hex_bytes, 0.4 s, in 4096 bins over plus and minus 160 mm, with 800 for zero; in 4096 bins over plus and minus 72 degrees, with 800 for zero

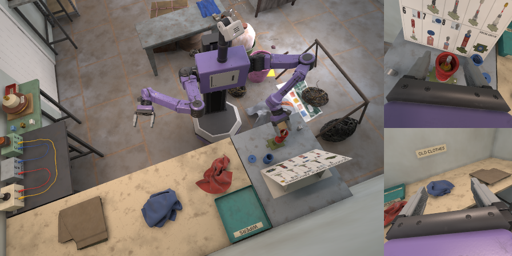R -385 1169 551, -7 10 -99, -100 -4 7, 94. L 477 1287 530, 36 59 -72, -90 0 -44, 72. Base. Camera 1488, -7 91 41, 100 8 0

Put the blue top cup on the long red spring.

800800800800800800000881A4062A79380E84E30B800800800
